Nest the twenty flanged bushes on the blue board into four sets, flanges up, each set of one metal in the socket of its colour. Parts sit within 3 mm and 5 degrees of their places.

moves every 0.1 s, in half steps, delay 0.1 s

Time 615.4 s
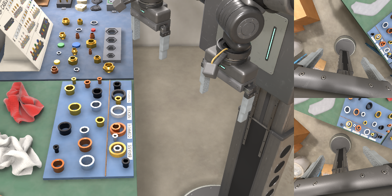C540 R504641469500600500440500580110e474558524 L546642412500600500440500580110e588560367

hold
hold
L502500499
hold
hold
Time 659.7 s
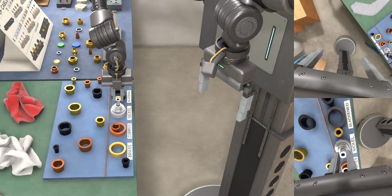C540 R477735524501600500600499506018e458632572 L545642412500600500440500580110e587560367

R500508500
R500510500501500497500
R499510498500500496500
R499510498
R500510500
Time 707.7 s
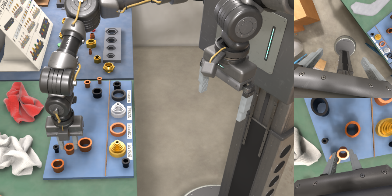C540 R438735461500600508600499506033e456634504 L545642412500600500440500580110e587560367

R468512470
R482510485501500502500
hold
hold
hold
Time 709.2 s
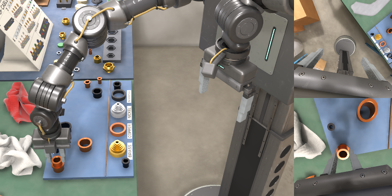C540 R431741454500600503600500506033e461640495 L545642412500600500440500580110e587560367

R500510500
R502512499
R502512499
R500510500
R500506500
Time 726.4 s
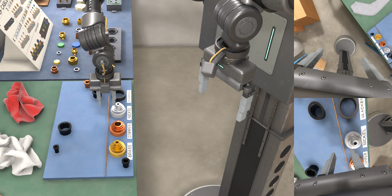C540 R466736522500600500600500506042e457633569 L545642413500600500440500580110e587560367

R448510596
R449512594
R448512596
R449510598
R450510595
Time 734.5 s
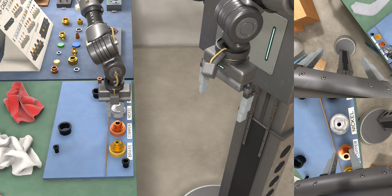C540 R475736506500600500600500506034e453636555 L545642412500600500440500580110e587560367

R469502607e539478614
R467504608e545478610
R468506606
R468508606
R468510606
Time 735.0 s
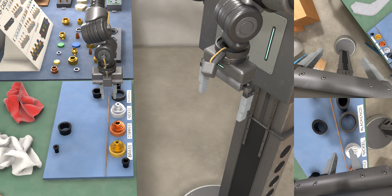C540 R467737532500600500600500506034e462632581 L545642413500600500440500580110e587560367

R466512607
R468512606
R469512603
R471510592
R476510577
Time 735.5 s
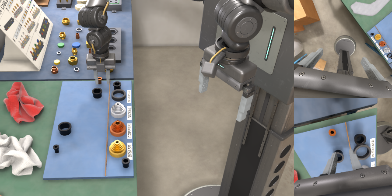C540 R458740558500600500600500506034e475628600 L545642413500600500440500580110e587560367

R484510554
R489508532
R495504515
hold
hold
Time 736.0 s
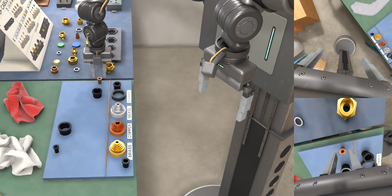C540 R454742571500600500600500506034e480627604 L545642413500600500440500580110e587560367

hold
hold
R500510500
R502520499
R502522499
R500516500
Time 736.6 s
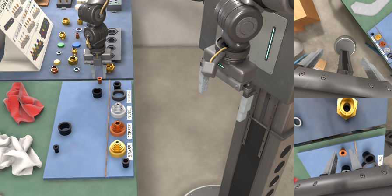C540 R454744570500600500600500506034e479628603 L545642412500600500440500580110e587560367

hold
R500502500
hold
R502500499498500501475
hold
R500500500
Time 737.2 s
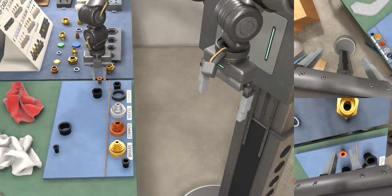C540 R454746570500600500600500506034e478629603 L545642412500600500440500580110e587560367

hold
hold
hold
R500492500
R500478500
R501464495
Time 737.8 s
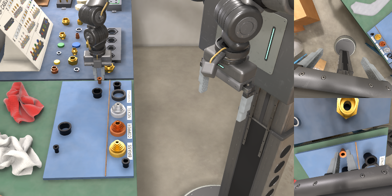C540 R454746570500600500600500506019e478629603 L545642412500600500440500580110e587560367

R503458486
R506460468
R510464447
R516472425
R519476407e455502457
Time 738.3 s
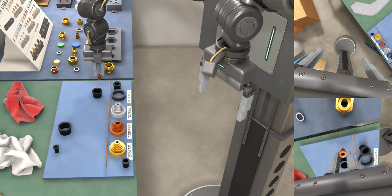C540 R456737565500600499600501506019e480626605 L545642413500600500440500580110e587560367

R524482397e445504440
R527484393e442508430
R530490395
R531492393
R534496393
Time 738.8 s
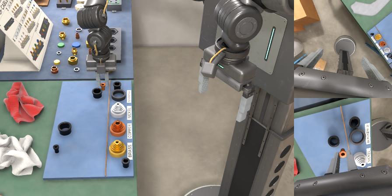C540 R462732540499600500600501506019e468628591 L545642412500600500440500580110e587560367

R535500395
R538502393
R539502395
R539504402e465516383
R536506416e474512392
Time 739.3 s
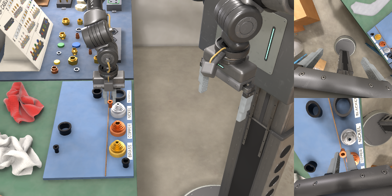C540 R471732514500600500600500506019e455633565 L545642412500600500440500580110e587560367

R528508434
R520510455
R512510477
hold
hold
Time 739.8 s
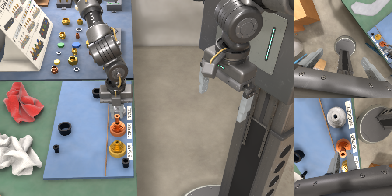C540 R478734499500600500600500506019e452636546 L545642412500600500440500580110e587560367

hold
hold
hold
R500502500
R500506500
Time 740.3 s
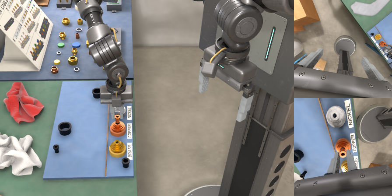C540 R478734499500600500600500506019e452636546 L545642412500600500440500580110e587560367

R500508500
R500508500
R502508499
R502510499
R500512500
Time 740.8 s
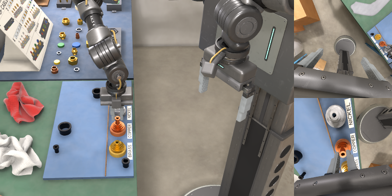C540 R478736499500600500600500506019e452638546 L545642412500600500440500580110e587560367

R500512500
R500510500
R500510500
R500510500
R500510500
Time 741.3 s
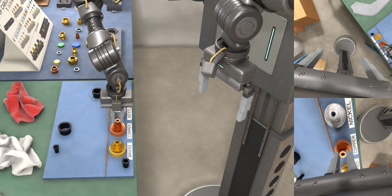C540 R478739499500600500600500506019e452640546 L545642412500600500440500580110e587560367

R502508499
R502506499502500499510
R500502500502500499508
hold
hold
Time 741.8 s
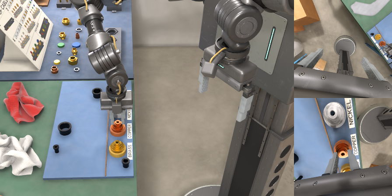C540 R478741499500600500600500506027e452641545 L545642412500600500440500580110e587560367

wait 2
R501488502500500500537
R500476500
R493472500
R481480500
R461490500
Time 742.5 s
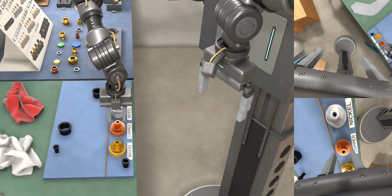C540 R477737499500600500600500506048e452638546 L545642412500600500440500580110e587560367

R438498498
R417502498
R407506500
R400510500
R398512498e498492492
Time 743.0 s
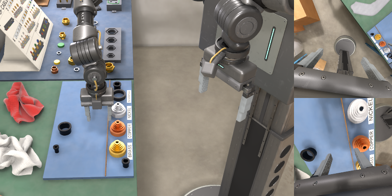C540 R459737498501600500600499506064e452635549 L545642412500600500440500580110e587560367

R398512498
R400512497
R411514500
R426512500
R446510500
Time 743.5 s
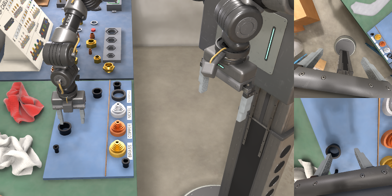C540 R435740497501600500600499506064e451635545 L545642412500600500440500580110e587560367

R468508501
R486506499
hold
hold
hold
R501510502
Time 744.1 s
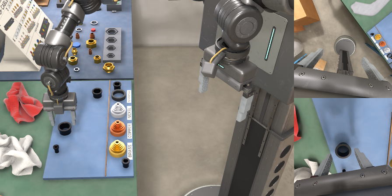C540 R429742497500600500600500506064e451636541 L545642412500600500440500580110e587560367

R503520501
R502522499
R501516497
hold
hold
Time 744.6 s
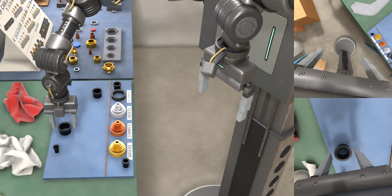C540 R429746497500600500600500506064e452639540 L545642412500600500440500580110e587560367

R500500500
R500500500498500501474
hold
hold
R500500500
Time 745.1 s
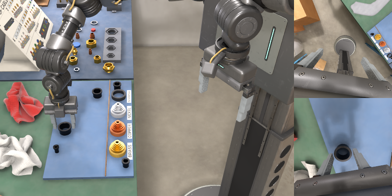C540 R429746497500600500600500506056e452639541 L545642412500600500440500580110e587560367

hold
hold
R500492500
R500476500
R505462504
R512456512
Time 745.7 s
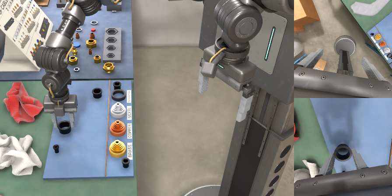C540 R429744497500600500600500506049e451638541 L545642412500600500440500580110e587560367

R525460527503502501500
R542466542
R558474561504500500500
R573480578
R579486585503500498500e521484585
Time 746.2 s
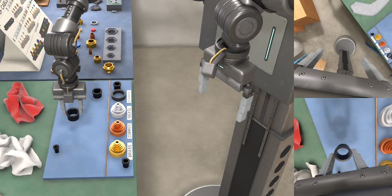C540 R437736505499600501600501505049e452632553 L545642412500600500440500580110e587560367

R583492588503500498500e526486585
R582498586504500500500e529492578
R585502587504500500500
R583506588504500500500
R583510588504500500500
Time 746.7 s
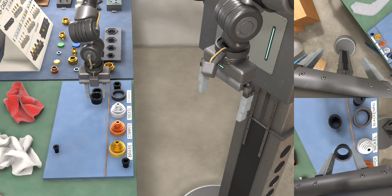C540 R458734529499600505600501506049e458630574 L545642412500600500440500580110e587560367

R577514582504500500500
R568518571503500498500
R551522553503500498500
R535526535
R519522519
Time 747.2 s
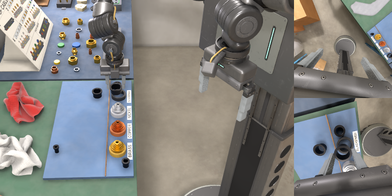C540 R474738547499600508600500506049e467631590 L545642413500600500440500580110e587560367

R507512508
hold
hold
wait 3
R501500497
hold
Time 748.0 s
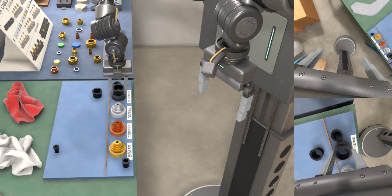C540 R476741549500600508600500506049e468633591 L545642412500600500440500580110e587560367

hold
R500498500
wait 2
R500502500
R500506500
R499508498
R501506497
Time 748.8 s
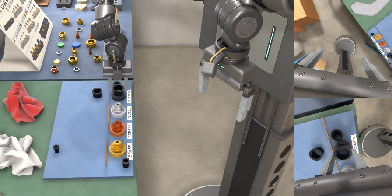C540 R476742548500600508600500506049e468633590 L545642412500600500440500580110e587560367

R502504499497500499500
R503506501491500501500
R501508502488500500500
R500508504488500500500
R499508503
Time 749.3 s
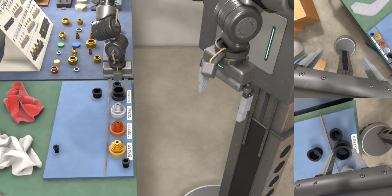C540 R476743548500600503600500506049e470633593 L545642412500600500440500580110e587560367

R500510500496500500500
R501508497
R500506500
R500504500500500500510
R501502502500500500508
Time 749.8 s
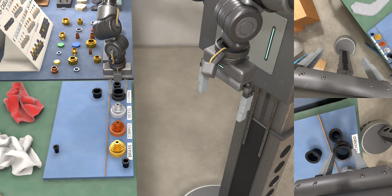C540 R476746548500600500600500506049e471633594 L545642412500600500440500580110e587560367

hold
hold
hold
hold
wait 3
R500486500
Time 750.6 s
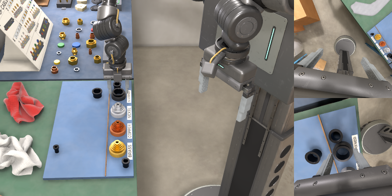C540 R476746549500600500600500506057e471633594 L545642412500600500440500580110e587560367

R499474498
R490474499
R477482500
R453490503
R431496502
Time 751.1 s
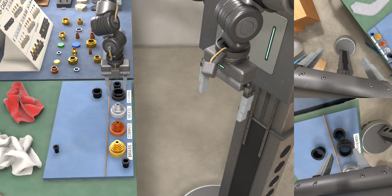C540 R474742549500600500600500506057e472631596 L545642412500600500440500580110e587560367

R418500503e485494483
R419502505e483496480
R438502502e483494480
R462504502e490500487
R482502501
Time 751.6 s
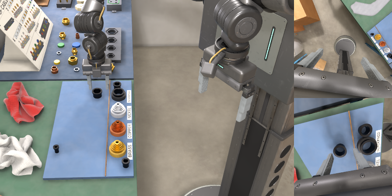C540 R455742549500600500600500506057e469630593 L545642412500600500440500580110e587560367

hold
hold
hold
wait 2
R500510500
R500520500
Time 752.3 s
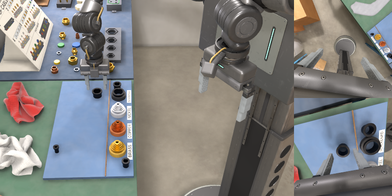C540 R454742549500600500600500506057e469630592 L545642412500600500440500580110e587560367

R502522499
R500516500
R500510500
hold
hold
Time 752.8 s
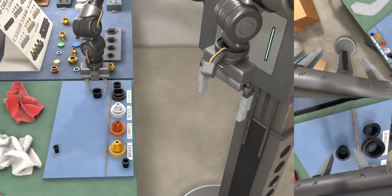C540 R454746549500600500600500506057e468632590 L545642412500600500440500580110e587560367

R500498500500500500473
hold
hold
hold
hold
hold
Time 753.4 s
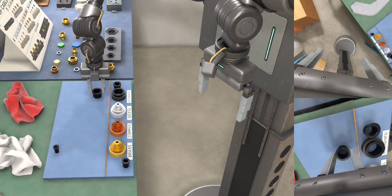C540 R454746549500600500600500506041e468632590 L545642412500600500440500580110e587560367

R500496500
R502482499
R502466499
R512454500503500501500
R525454499
R549466496506500499500
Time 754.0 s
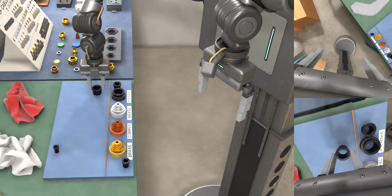C540 R454741549500600500600500506041e469630593 L545642412500600500440500580110e587560367

R570482495509500499500
R581496495509500499500
R581504495509500499500
R561510496507500500500
R541512499
